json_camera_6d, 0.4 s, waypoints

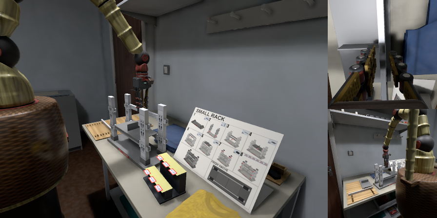R -119 -1 939, -1 96 29, 74 -18 65, 24. Base. Camera 514, 1 -96 -29
{"arm": {"position": [-0.119, -0.001, 0.939], "rotation": [-0.670, -0.221, 0.708, 0.742, -0.183, 0.645], "gripper": 0.024}, "base": [0.000, 0.000, 0.000]}

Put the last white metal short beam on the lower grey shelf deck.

{"arm": {"position": [-0.144, -0.075, 0.938], "rotation": [-0.667, -0.226, 0.710, 0.745, -0.183, 0.641], "gripper": 0.024}, "base": [0.000, 0.000, 0.000]}
